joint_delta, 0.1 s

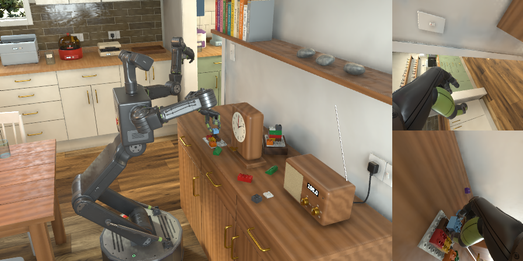R joints 109 14 -108 111 65 -99 79, 461 -80 56, 3 -53 -85, 100 8 -1, 16, tips 15 25 124, 15 66 125, 7 45 62, -10 42 56, -22 41 51. L joints 79 24 12 87 -23 -115 -55, 481 540 304, -8 61 -79, -99 -12 1, 26, tips 15 -18 124, 15 -75 126, 7 -43 74, -10 -40 66, -22 -39 59. Torso joints 332. Base. Camera -191 -1800 888, 27 87 -41, 95 -31 -2

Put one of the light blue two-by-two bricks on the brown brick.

R497505498506497500509485t501514497i502487497m500500500r500500500l500500500 L500500500500500500500499t500500500i500500500m500500500r500500500l500500500 B500500500
